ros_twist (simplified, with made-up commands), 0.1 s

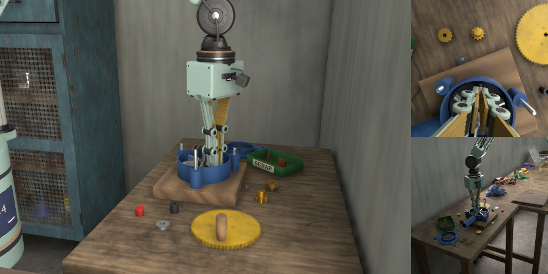R 702 114 81, 0 0 -100, -48 -88 0, 2. Base. Camera 877 -734 407, -22 93 -30, 97 23 1

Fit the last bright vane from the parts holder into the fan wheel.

twist: {linear: {x: -0.002, y: -0.004, z: -0.009}, angular: {x: 0.00, y: 0.00, z: 0.00}}
gripper: {position: 0.000}
cmd_vel: {linear: {x: 0.000, y: 0.000}, angular: {z: 0.00}}
